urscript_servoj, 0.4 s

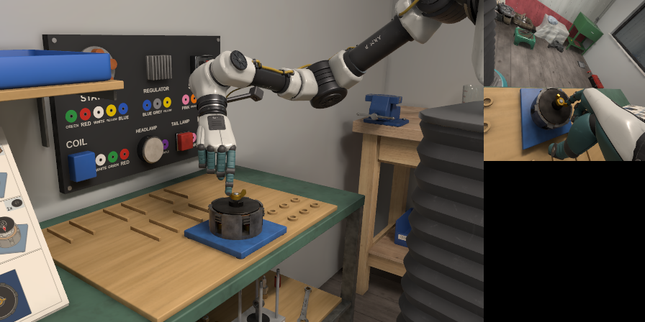R joints 9 52 98 84 -83 -57, 415 -387 115, 0 0 -100, 43 90 0, 55, tips 15 2 124, 15 100 124, 6 43 74, -10 40 66, -22 39 59. Torso joints 437. Base. Camera 905 330 405, -57 -77 -27, -80 60 1
servoj([0.1526, 0.9000, 1.7056, 1.4595, -1.4499, -0.9867])
rq_move(109)
set_thumb([0.015, 0.002, 0.124])
set_index([0.015, 0.100, 0.124])
set_middle([0.006, 0.043, 0.074])
set_ring([-0.010, 0.040, 0.066])
set_little([-0.022, 0.039, 0.059])
set_torso([0.437])
set_base([0.000, 0.000, 0.0000])

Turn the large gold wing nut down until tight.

servoj([0.0423, 1.0112, 1.7652, 1.5505, -1.3412, -0.9812])
rq_move(123)
set_thumb([0.015, 0.001, 0.124])
set_index([0.014, 0.088, 0.126])
set_ring([-0.010, 0.040, 0.065])
set_little([-0.021, 0.039, 0.059])
set_base([0.000, 0.000, -0.0003])
